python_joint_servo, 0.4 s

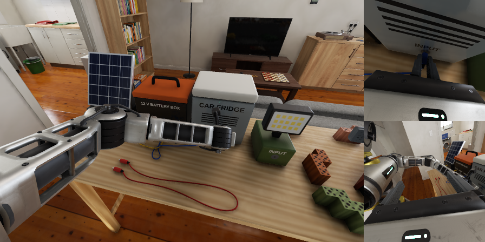R joints 9 30 33 138 -54 87 -22, 262 -170 354, 10 99 -7, 99 -10 -5, 110. L joints 72 10 -97 79 -154 69 88, 588 -4 54, 73 1 -68, 2 -100 0, 13. Torso joints 406. Base. Camera 122 22 491, 76 20 -62, 25 -97 0
right.servo_j([0.162, 0.532, 0.569, 2.412, -0.936, 1.524, -0.376])
right.gripper.move(0.110)
left.servo_j([1.261, 0.169, -1.699, 1.373, -2.690, 1.196, 1.538])
left.gripper.move(0.013)
torso.move(0.406)
base.move(0.000, 0.000, 0.000)

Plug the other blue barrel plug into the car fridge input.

right.servo_j([0.164, 0.532, 0.564, 2.406, -0.939, 1.524, -0.379])
left.servo_j([1.263, 0.150, -1.693, 1.305, -2.682, 1.157, 1.509])
left.gripper.move(0.000)
